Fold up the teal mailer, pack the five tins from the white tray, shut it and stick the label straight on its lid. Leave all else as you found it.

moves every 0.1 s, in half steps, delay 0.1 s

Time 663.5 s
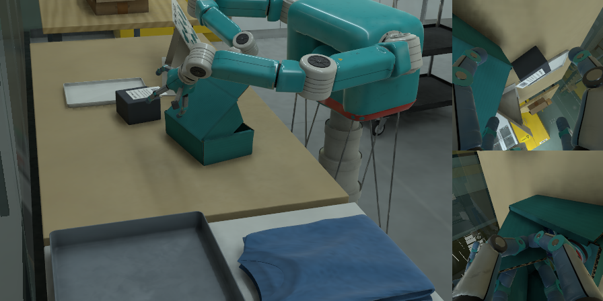C527 R483680697435559452575543450000t500495621i508500622m500508621r491500622e481629782 L463667662456566561422506437119t500566623i566500623m500434623r434500623e558637624

Ri469503473r526503481 L506542502
Ri469503473r526503481 L506538502
Ri469503473r526503481 L506526502
Ri469503473r526503481 L506512502
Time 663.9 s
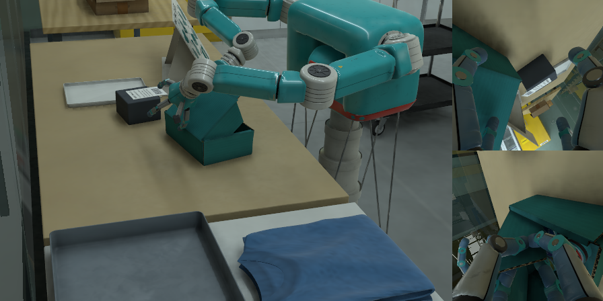C527 R483680697435559452575543450000t500495621i508500622m500508621r491500622e481629782 L464677662456566560422506437119t500566623i566500623m500434623r434500623e559643623

Ri469503472r526503480
Ri469503472r526503480
Ri469503472r526503481
Rt500511493i479502485m500484490r517502490 Lm500498500
Rt500502499i496500498m500497499r503500499
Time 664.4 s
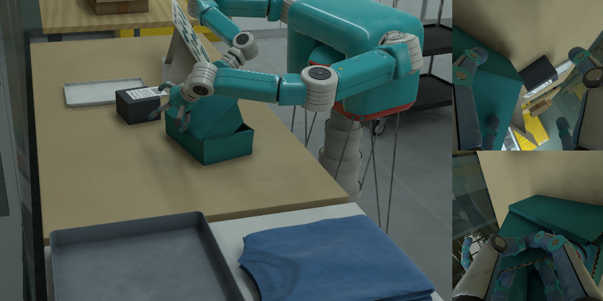C527 R483681697435559452575543450000t500494621i508500622m500508621r491500622e481629782 L464678662456566561423507437118t500566623i566500623m500435623r434500623e559644622

Rt500499500i501500500m500501500r499500500 Lm500497500
Rt500498500i503500500m500502500r498500500
Rt500497499i503500499m500503499r497500499
Rt500493500i507500500m500507500r493500500 Lm500496499
Rt500486501i513500500m500513501r487500501 L501504503
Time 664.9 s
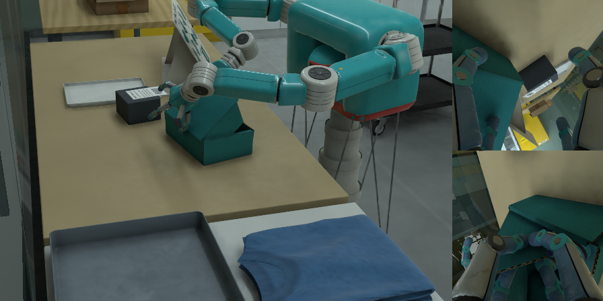C527 R483681697435559452575543450006t500491622i511500622m500511622r489500622e481629782 L464678662456566561423507437118t500566623i566500623m500435624r434500623e559644622

Rt500486501i513500500m500509501r487500501
Rt500492501i512500500m500506501r487500501
Rt500498501m500502501r489500501
R512488507i501500501r491500501
